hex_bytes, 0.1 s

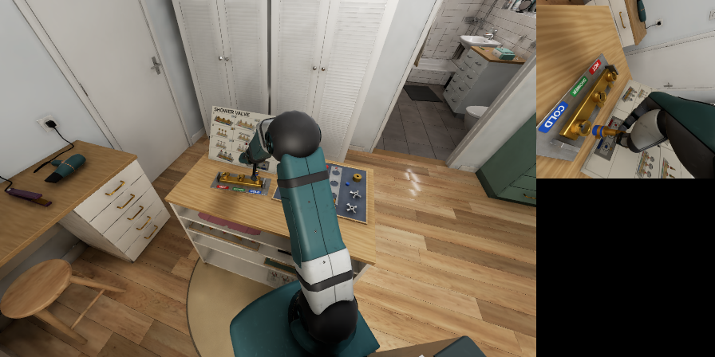R -69 633 714, 36 81 46, -85 7 53, 0, tips 15 37 124, 16 56 126, 7 44 68. Base. Head -21 46. Camera 774, 0 71 70, 100 1 0

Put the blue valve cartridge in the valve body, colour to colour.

83380784C800800800FFF800800800800800800800800800800800800800800
